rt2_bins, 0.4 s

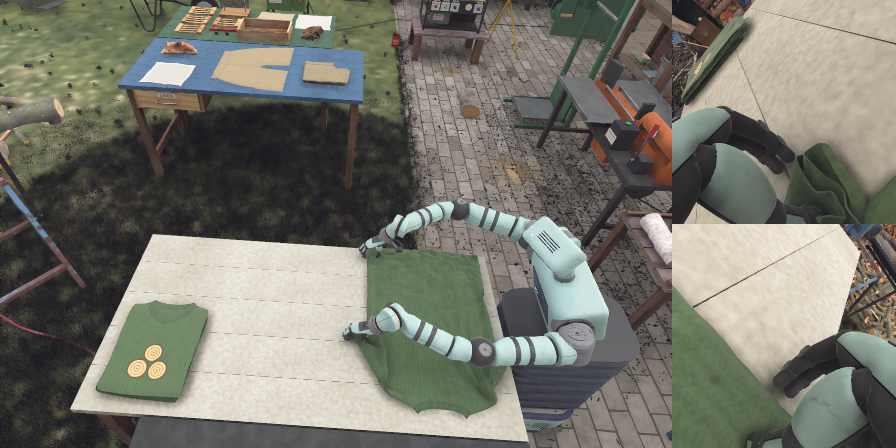R 780 -206 16, -1 0 -100, 100 0 -1, 40, tips 13 13 105, 17 65 105, 4 66 105. L 836 171 18, 7 0 -100, -100 0 -7, 40, tips 13 -13 104, 18 -66 105, 4 -66 105. Base. Camera 929 903 1372, 0 -69 -73, -100 -5 4

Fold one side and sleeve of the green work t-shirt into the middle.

0 127 128 126 128 128 128 148 128 132 128 128 125 128 128 127 128 128 128 127 128 128 128 147 128 124 127 128 130 128 128 130 127 128 128 128
